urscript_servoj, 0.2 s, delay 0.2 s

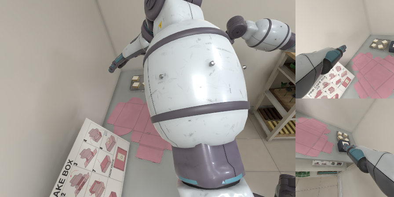R joints 27 50 -10 108 44 -81 24, 640 -433 1004, -8 2 -100, 100 -6 -8, 35, tips 72 128 92, 37 177 120, 6 190 126. L joints 79 29 -48 98 44 -100 47, 767 94 1267, 0 0 -100, -100 0 0, 34, tips 72 -128 92, 37 -174 124, 6 -190 126. Torso joints 562. Base. Camera 532 406 1549, 44 -57 -69, -87 -47 -17
servoj([0.4661, 0.8806, -0.1679, 1.8873, 0.7611, -1.4194, 0.4184]) # right
rq_move(180) # right
set_thumb([0.072, 0.128, 0.092]) # right
set_index([0.037, 0.177, 0.120]) # right
set_middle([0.006, 0.190, 0.126]) # right
servoj([1.3871, 0.5018, -0.8460, 1.7108, 0.7665, -1.7439, 0.8153]) # left
rq_move(182) # left
set_thumb([0.072, -0.128, 0.092]) # left
set_index([0.037, -0.174, 0.124]) # left
set_middle([0.006, -0.190, 0.126]) # left
set_torso([0.562])
set_base([0.000, 0.000, 0.0000])

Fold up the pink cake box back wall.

servoj([0.5297, 0.7226, -0.2060, 1.8564, 0.6450, -1.5137, 0.3722]) # right
rq_move(181) # right
set_thumb([0.072, 0.128, 0.091]) # right
set_middle([0.006, 0.189, 0.126]) # right
servoj([1.3876, 0.5022, -0.8452, 1.7119, 0.7668, -1.7438, 0.8157]) # left
rq_move(183) # left
set_thumb([0.073, -0.128, 0.092]) # left
set_index([0.038, -0.177, 0.119]) # left
set_middle([0.006, -0.189, 0.126]) # left
set_base([0.000, 0.000, -0.0004])
